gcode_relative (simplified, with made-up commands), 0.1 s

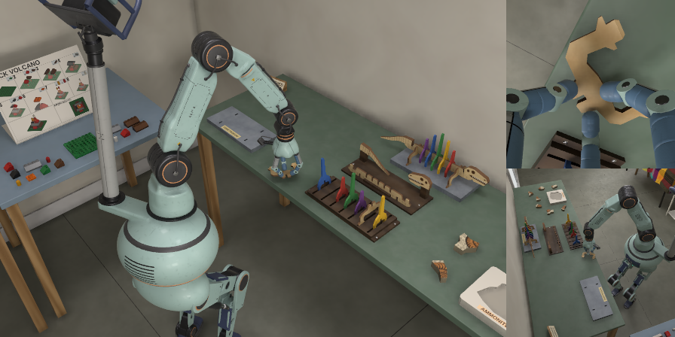R 288 -251 27, 0 0 -100, 92 -38 0, 27, tips 0 -22 146, 16 9 145, -20 12 145. Base. Camera -1076 -886 1282, 67 38 -64, 45 -89 -5

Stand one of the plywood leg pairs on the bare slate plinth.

G91 G1 X-2.2 Y4.2 Z0.0 A0.1 B0.2 C-4.0 S11.9
